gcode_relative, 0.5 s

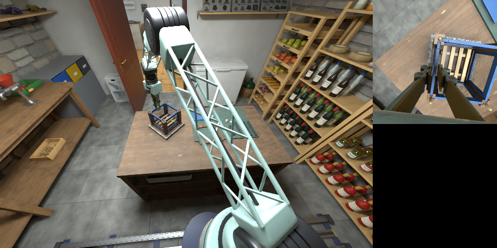R 919 384 1024, 0 -1 -100, -70 -71 0, 16. Base. Head -5 47. Camera 60 204 1707, 68 -6 -73, -8 -100 0

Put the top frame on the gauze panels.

G91 G1 X-1.2 Y-5.3 Z44.1 A0.0 B0.0 C-0.2 S50.3
